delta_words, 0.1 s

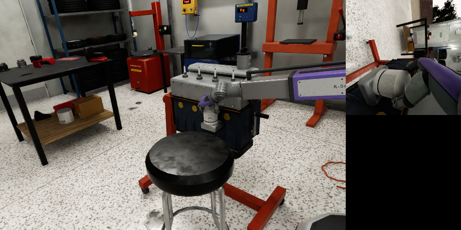R 156 509 1164, 32 77 55, -86 0 50, 67, tips 14 6 123, 24 88 123, 7 89 123, -8 29 69, -16 31 60. Camera 1300, -4 40 91, 100 9 0

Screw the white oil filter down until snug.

R left 1 away 1 cw 12 close 15t505540490i498472498m499480497r500500496l500500498
